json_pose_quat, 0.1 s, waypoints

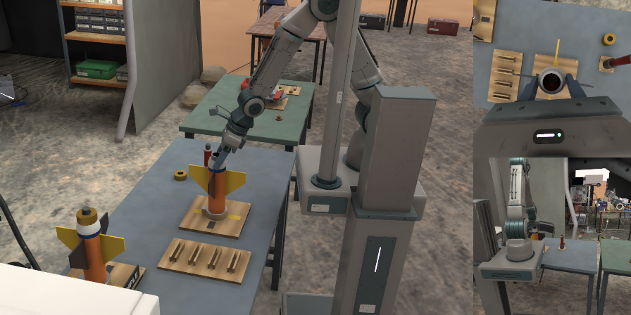R 39 479 978, -1 44 -90, 100 4 1, 57. Base. Camera -1269 368 1685, 88 3 -47, 5 -100 3
{"arm": {"position": [0.039, 0.479, 0.978], "rotation": [0.162, -0.673, -0.704, -0.161], "gripper": 0.057}, "base": [0.000, 0.000, 0.000]}

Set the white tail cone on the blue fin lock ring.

{"arm": {"position": [0.039, 0.478, 0.977], "rotation": [0.160, -0.672, -0.704, -0.161], "gripper": 0.081}}
